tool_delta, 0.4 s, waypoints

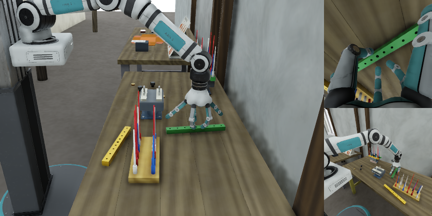R 148 520 998, 0 100 0, 15 0 -99, 46, tips 0 -31 146, 113 -37 129, 18 25 147, -18 26 147, -113 -37 129. Base. Camera 561, 1 42 91, 100 -2 0

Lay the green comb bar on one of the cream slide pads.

R500500512500500500491t500504501i500500500m497495500r503496500l500500500
